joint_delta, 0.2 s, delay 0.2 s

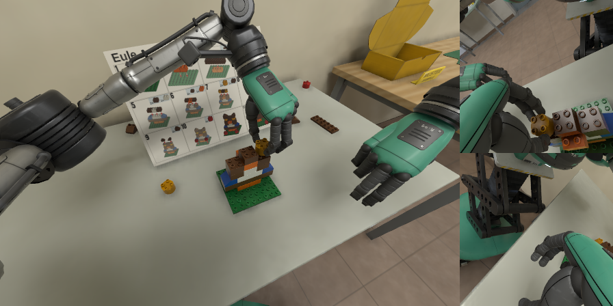R joints 125 69 -104 110 133 -89 -91, 418 -227 90, 1 0 -100, -64 77 -1, 55, tips 15 12 124, 24 81 125, 6 82 125, -10 40 66, -21 39 60. L joints 100 22 -68 84 117 -96 -68, 476 -15 134, -2 -1 -100, 71 71 -2, 24, tips 15 -27 124, 24 -67 126, 6 -66 125, -10 -43 56, -22 -42 51. Torso joints 116. Base. Head 8 30. Camera 222 12 381, 66 12 -74, 13 -99 -4

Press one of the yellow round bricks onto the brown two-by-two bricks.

R500499500499500500500501t500499500i500500500m500500500r500500500l500500500 L490505498504493504492485t501484496i498510497m500507498r500500500l501501501 B500500500 E500500
